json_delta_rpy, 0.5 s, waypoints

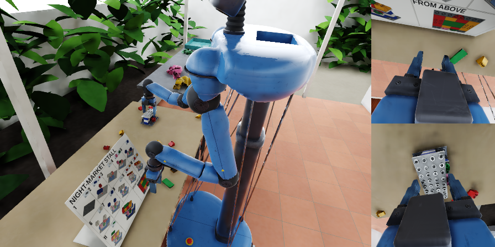R 579 -403 78, 0 1 -100, 100 -3 0, 74. L 260 230 87, 0 0 -100, 0 -100 0, 50. Base. Camera -28 857 898, 21 -81 -55, -96 -28 5

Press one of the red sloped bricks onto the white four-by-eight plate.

{"right": {"position": {"x": -16.4, "y": 14.8, "z": 20.6}, "rotation": {"roll": -0.3, "pitch": 0.3, "yaw": 0.0}}, "left": {"position": {"x": 0.5, "y": -0.4, "z": -0.5}, "rotation": {"roll": -0.1, "pitch": 0.0, "yaw": -0.3}}, "base": {"forward": 0.0, "left": -0.1, "turn_left": -0.1}}
